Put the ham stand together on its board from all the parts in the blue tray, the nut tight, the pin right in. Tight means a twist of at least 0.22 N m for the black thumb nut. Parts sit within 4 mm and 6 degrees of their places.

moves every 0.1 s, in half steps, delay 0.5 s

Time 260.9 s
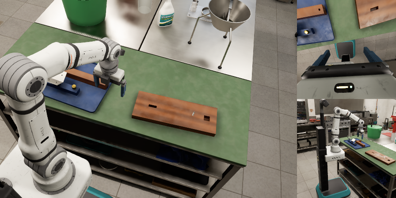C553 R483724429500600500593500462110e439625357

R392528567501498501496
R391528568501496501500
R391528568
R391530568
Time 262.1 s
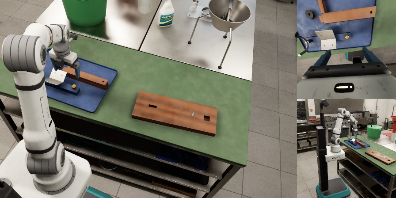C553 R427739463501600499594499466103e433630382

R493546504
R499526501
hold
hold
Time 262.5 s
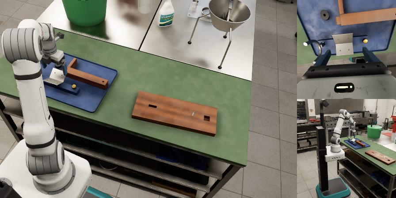C553 R412747472501600499594499467103e426636396

hold
hold
R500500500500500500491
R500504500
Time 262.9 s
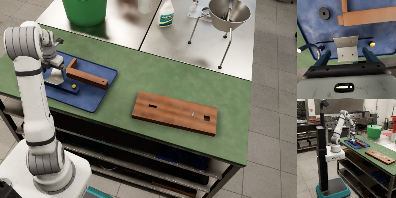C553 R409757474500600500594500467103e424640402

R501508499
R501512499
R501512499
R500512497
R500512497
R500512500
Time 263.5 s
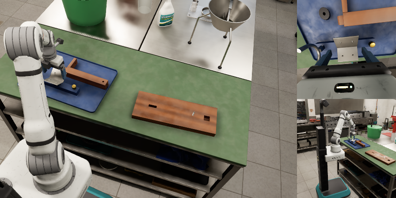C553 R409757474500600500594500467094e424640403

R500512500
R500512500
R500512497
R501512499
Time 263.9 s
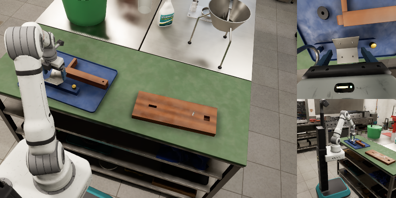C553 R410760473500600500594500467094e424641404

R501512499
R500510500
R500510500
R500512500
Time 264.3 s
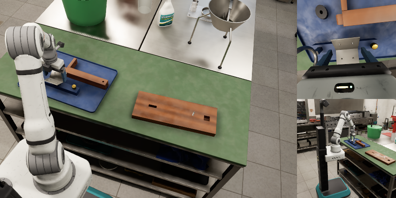C553 R410762473500600500594500467094e424642405

R500512500
R500512500
R500510500
hold
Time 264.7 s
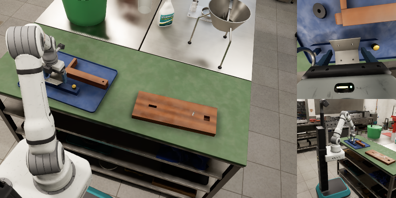C553 R410765473500600500594500467094e424643406

hold
hold
R500500500501500501460
R500500500501500501460
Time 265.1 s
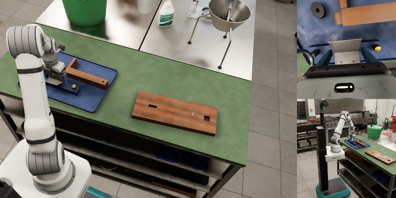C553 R410767473500600500594500467094e423644408

R500500500500500500460
R499500499500500500460
R499500499500500500490
R500500500500500500490
R500498500500500500490
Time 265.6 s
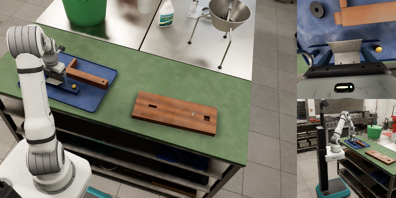C553 R410768473500600500594500467094e423644408

R500494500
R500480500
R501454499
R509426497
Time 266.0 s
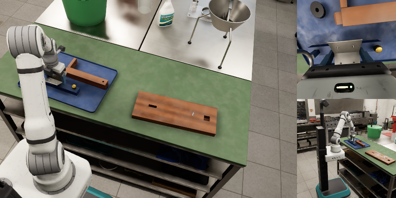C553 R410768473500600501594501467080e423644408

R528402492500498500500
R557406487
R591436479500498500500
R615472473499496499500
R625492472499496499500
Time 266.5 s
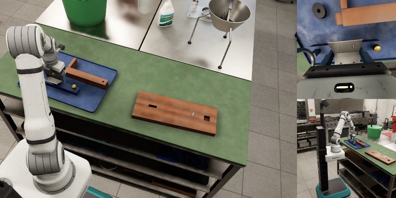C553 R410765473500600500594500467080e424642406

R627498470499496499500
R627500470500496497500
R628500472500496497500
R628500472501496499500
